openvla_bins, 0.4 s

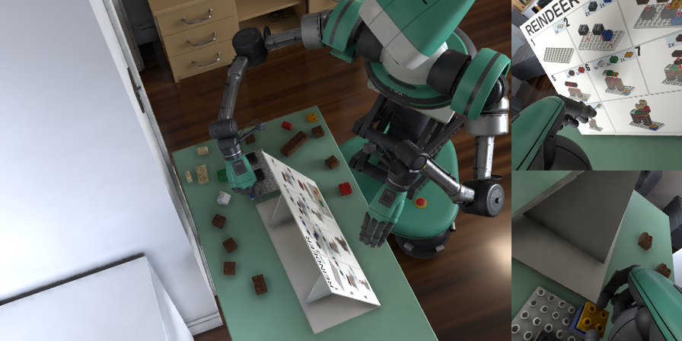R -10 54 1758, 16 47 87, 33 80 -50, 16, tips 17 25 107, 18 66 108, 6 45 63, -10 42 56, -22 42 51. L 312 134 1540, 8 53 84, 59 -71 39, 96, tips 15 12 123, 21 -106 124, 4 -106 125, -13 -107 122, -28 -104 102. Base. Camera 1546, -8 -53 -84

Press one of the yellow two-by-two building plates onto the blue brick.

128 129 129 141 140 124 1 128 128 128 128 128 128 128 128 128 128 128 128 128 128 128 128 128 128 128 128 128 255 128 128 128 128 128 128 128 128 128 128 128 128 128 128 128 128 128 128
